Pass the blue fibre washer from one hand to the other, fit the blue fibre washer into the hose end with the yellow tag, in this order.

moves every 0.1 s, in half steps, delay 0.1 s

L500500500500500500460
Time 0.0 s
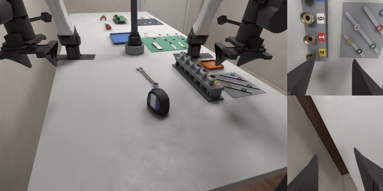C534 R424562379500600503600500507075 L572563390499600502600500507075

L505500506500494500460
L513500515500486500460
L523498528499476499478
L529498536497468500500
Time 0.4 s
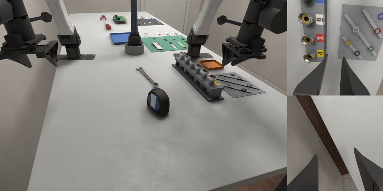C534 R424562379500600503600500507075 L574564392499600502599500513027

L532496541497462500500
L532498541499460499500
L530498543499462499500
L529500544499462499500
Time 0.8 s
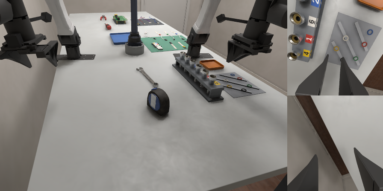C534 R424562379500600503600500507075 L581563401500600501591500541027

L530502546499460499500
L532506544499460501500
L533514546499460501500
L534526547499462499500
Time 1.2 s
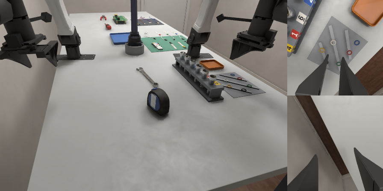C534 R424562379500600503600500507075 L587564408500600500579500562027

L530540543499466499500
L526554535499472499500
L521554527500480500500
L515544519500486500500
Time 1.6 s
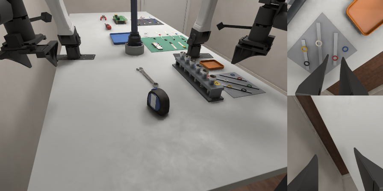C534 R424562379500600503600500507075 L593573416501600500563500578027

L509526510
L503512506500496500500
hold
L500502503
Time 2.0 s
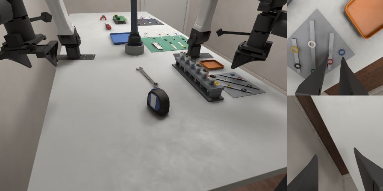C534 R424562379500600503600500507075 L594578418501600500560500580027

hold
L505506503
L512518508499500499500
L519532512
L522544515499500496500
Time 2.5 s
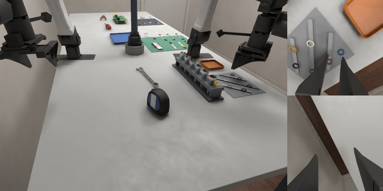C534 R424562379500600503600500507075 L595579419501600500560500580027

L518542514
L508532509
L503522503
L501516501
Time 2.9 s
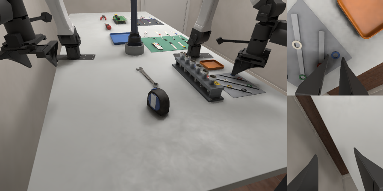C534 R424562379500600503600500507075 L599586421503600499560499580027

L500512503
L500508503501500501495
hold
hold
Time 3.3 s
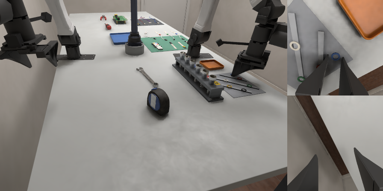C534 R424562379500600503600500507075 L599588421503600498560500580022

L500508503501502499497
hold
hold
L500508503501500501497
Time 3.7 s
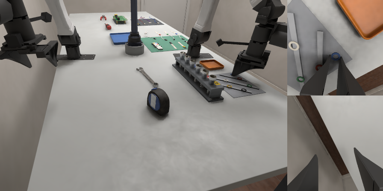C534 R424562379500600503600500507075 L599587421504600499560499580019

hold
L499508501500500500497
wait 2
R516490509499502493460 L494480500501498504496
R534478517499504484460 L489450497501496507508
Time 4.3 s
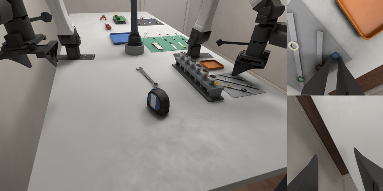C534 R424562379501600503600499507071 L599587421503600499560499580017

R555466526498506477460 L485420492500494508500
R573458531497508470476 L481404490498490510500
R582458534496510469500 L469400490501488513500
R585462534495510467500 L455402492503486516500
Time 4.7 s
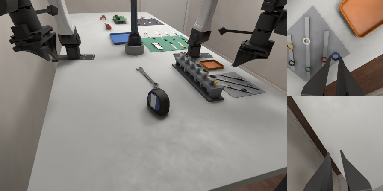C534 R436555384518598501598482503014 L595572420496600500556502583017

R586470536495510467500 L434418489505486517500
R587476537498510467500 L416440484508486517500
R590480537498508467500 L402466483509488516500
R593482538498508467500 L398484482509488516500
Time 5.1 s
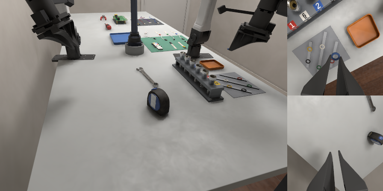C534 R451550390536593497593463498014 L583559418486599503548504587017

R593484540496510466500 L394496477509488516500
R591486539498510467500 L392500476509488516500
R590486540498510467500 L391502477509490516500
R591486542498508467500 L391502480510490518500
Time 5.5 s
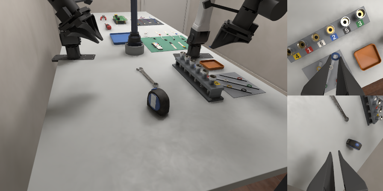C534 R469547397556582492582443493014 L563557414475596507540504591017

R588488542496508469500 L393500480509490516500
R590490540496508469500 L394496477509488516500
R593494538498510467500 L394496477509488516500
R592500533499510469500 L395498479509490516500
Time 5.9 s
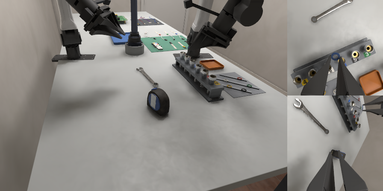C534 R488545404572568486567427490014 L541556409463592510533503594017

R582514520499508474500 L403498482508492515500
R570524507498504483500 L417498486508492512500
R551524497498502489500 L437498489505494509500
R534520496499502493500 L458498495504496507500
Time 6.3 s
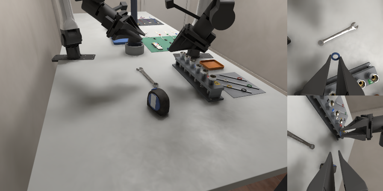C534 R504547408582554481552416488014 L522556405454588512527501596017

R517514498 L479500497
L490500498
hold
hold
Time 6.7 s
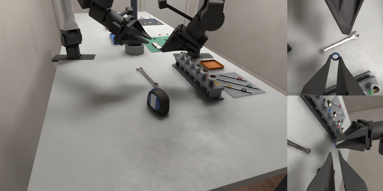C534 R509549407584551479549414488014 L517556405451586513525500597017

R509508498503502500500
R519510494
R528516489504502499500
R533516483504502499500
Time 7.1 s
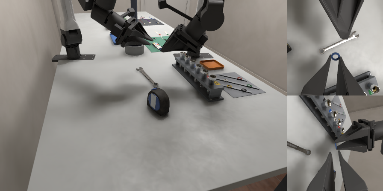C534 R511551406584551480549414486014 L517556405451586513525500597017

R535516485
R532514490501502499500
R523512493
R516508494
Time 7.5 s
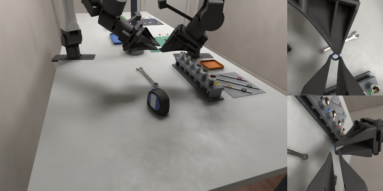C534 R517554404584551480549414484014 L517556405451586513525500597017

hold
R506500497
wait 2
R503498500500498500500
R503498503503498500486
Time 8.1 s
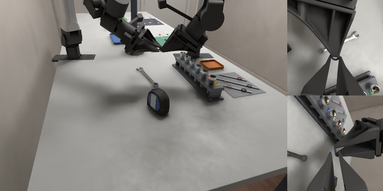C534 R518555403584551480549414484014 L517556405451586513525500597017

R503498506
R501500501500498500500
R503500503500498500500
hold
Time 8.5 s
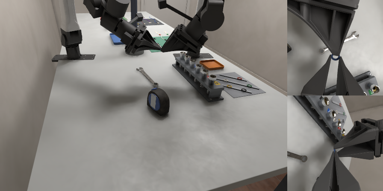C534 R518554404584551481549414484001 L517556405451586513525500597017

hold
L499500499500500500519
hold
hold
hold
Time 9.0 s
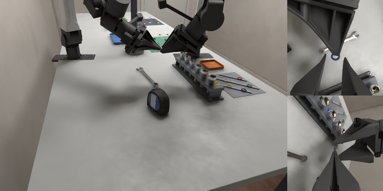C534 R518554404584551481549414484001 L517556405451586513525500597036

L509498498
L530492495
L554488492501494499500
L581486489501484499500
R510502496501500501500 L593488487500476500500
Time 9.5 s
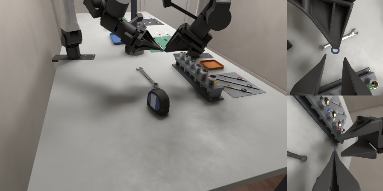C534 R518554404584551481549414484001 L522555404451586512523499597036

R528504486501502504500 L596490487499470501500
R551506473501506504500 L594496485500468500500
R570508464501508507500 L594498485500466500500
R582508459502508509500 L594500482500466500500
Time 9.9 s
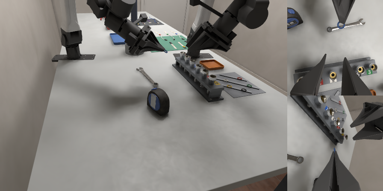C534 R523555401583553479550415483001 L542553401450586503504499600036

R587508459502508509500 L594500482500466500500
R587508459502508509500 L595500480500466500500
R584510459502506509500 L593500478499464501500
R579510462502506509500 L589500479499466501500
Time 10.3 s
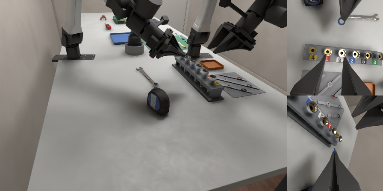C534 R539556392578557475553418479001 L561554397451587491480499598036

R570510467502506509500 L580500482499470501500
R557510476501506507500 L565498482500476500500
R542510484503504506500 L546498486500482500500
R525508491 L529498490499490501500
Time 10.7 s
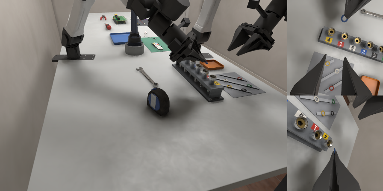C534 R553556385575561472556421477001 L576554393453586480461500592036

R512506495 L513500496
hold
hold
hold
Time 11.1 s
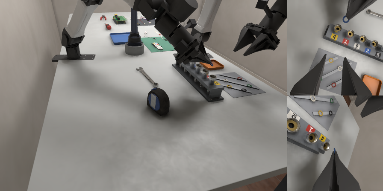C534 R556557384574562473557422476001 L580554392454586478457500590036

R504514499500498503500
R504524496500496506500
R510534499498492507500
R513538499498492507500
R513530496498494504500
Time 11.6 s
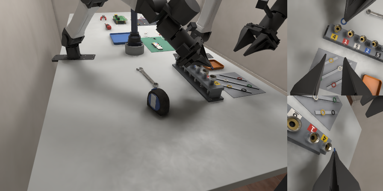C534 R557560383573564474560423478001 L580554392454586478457500590036

R510518493
hold
hold
R500504500
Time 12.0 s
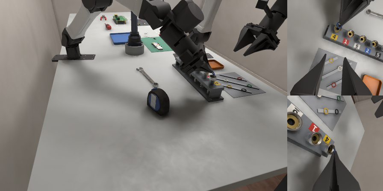C534 R559564382572565475561424480001 L580554392454586478457500590036

hold
R503508503
R503518503500496500500
R504528504
R507530505501494501500
R506530497501496504500
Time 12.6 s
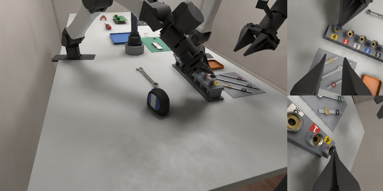C534 R559566383573564476561423481001 L580554392454586478457500590036

R503548506504496510500
R487568506506502516500
R484572506508502517500
R484572506
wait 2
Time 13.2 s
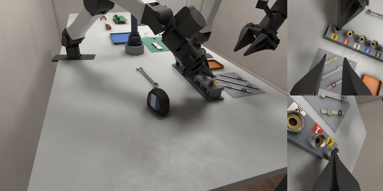C534 R560568383572565477563424482001 L580554392454586478457500590036

R483564508
R481556509506500516510
R484552509506500516507
R489550512505500514500
R484556509
R484552506
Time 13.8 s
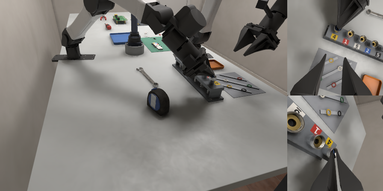C534 R561567383573565477563424483006 L580554392454586478457500590036

hold
hold
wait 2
R467506511504500507500
R451464514500500503500
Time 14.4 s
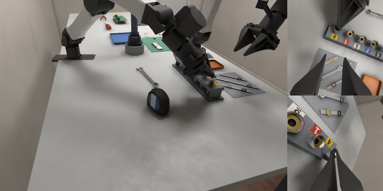C534 R560567382573565477562424483006 L580554392454586478457500590036

R453434523500500503500
R474422518503500503530
R494436508
R503458503
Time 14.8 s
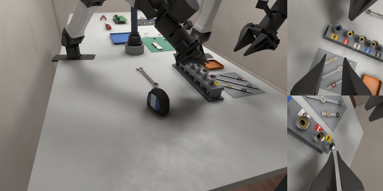C534 R554557386572566478563425482019 L580554392454586478457500590036

R501476499
hold
R501494499500500500500
hold
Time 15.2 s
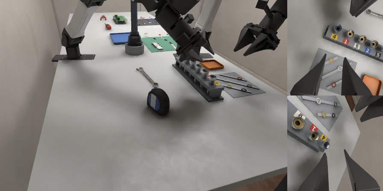C534 R554553385572566477563425482037 L580554392454586478457500590036

hold
hold
R503506503494494503464
R505512503487488506500
